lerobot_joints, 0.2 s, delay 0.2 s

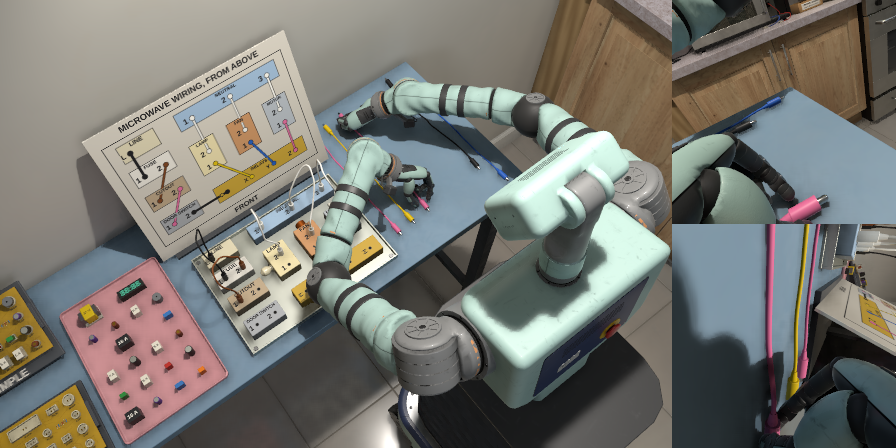R joints 73 30 -66 51 108 -26 -87, 721 -57 10, 76 3 -65, -4 100 0, 0, tips 13 31 104, 13 50 105, 5 37 57. L joints 62 18 -46 78 121 -99 4, 416 -55 18, -42 2 -90, 5 100 0, 11, tips 13 -22 104, 13 -56 105, 5 -37 63. Torso joints 233. Base. Camera -116 476 1289, 42 -23 -88, -58 -81 -6
{"right_j1.pos": 73.5, "right_j2.pos": 29.7, "right_j3.pos": -66.0, "right_j4.pos": 51.5, "right_j5.pos": 107.6, "right_j6.pos": -26.1, "right_j7.pos": -87.4, "right_grip.pos": 0, "right_thumb_x.pos": 12.7, "right_thumb_y.pos": 31.1, "right_thumb_z.pos": 103.7, "right_index_x.pos": 13.1, "right_index_y.pos": 50.2, "right_index_z.pos": 105.1, "right_middle_x.pos": 5.1, "right_middle_y.pos": 36.9, "right_middle_z.pos": 57.1, "left_j1.pos": 62.0, "left_j2.pos": 18.5, "left_j3.pos": -45.9, "left_j4.pos": 78.2, "left_j5.pos": 121.2, "left_j6.pos": -99.0, "left_j7.pos": 3.5, "left_grip.pos": 14, "left_thumb_x.pos": 12.9, "left_thumb_y.pos": -22.4, "left_thumb_z.pos": 104.4, "left_index_x.pos": 12.5, "left_index_y.pos": -56.0, "left_index_z.pos": 105.2, "left_middle_x.pos": 5.5, "left_middle_y.pos": -36.9, "left_middle_z.pos": 62.5, "t1.pos": 233.2, "forward.pos": 0.0, "left.pos": 0.0, "turn_left.pos": 0.0}

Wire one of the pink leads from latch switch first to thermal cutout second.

{"right_j1.pos": 81.9, "right_j2.pos": 38.1, "right_j3.pos": -77.8, "right_j4.pos": 64.2, "right_j5.pos": 99.1, "right_j6.pos": -21.5, "right_j7.pos": -66.0, "right_grip.pos": 0, "right_thumb_x.pos": 12.7, "right_thumb_y.pos": 36.4, "right_thumb_z.pos": 102.7, "right_index_x.pos": 14.1, "right_index_y.pos": 43.6, "right_index_z.pos": 103.1, "right_middle_x.pos": 5.1, "right_middle_y.pos": 36.9, "right_middle_z.pos": 54.3, "left_j1.pos": 61.3, "left_j2.pos": 18.8, "left_j3.pos": -45.7, "left_j4.pos": 79.1, "left_j5.pos": 120.5, "left_j6.pos": -98.3, "left_j7.pos": 3.7, "left_grip.pos": 14, "left_thumb_x.pos": 12.6, "left_thumb_y.pos": -21.8, "left_thumb_z.pos": 104.5, "left_index_x.pos": 12.4, "left_index_y.pos": -55.7, "left_index_z.pos": 105.2, "left_middle_x.pos": 5.7, "left_middle_y.pos": -36.3, "left_middle_z.pos": 62.2, "t1.pos": 233.3, "forward.pos": 0.1, "left.pos": -0.1, "turn_left.pos": 0.0}
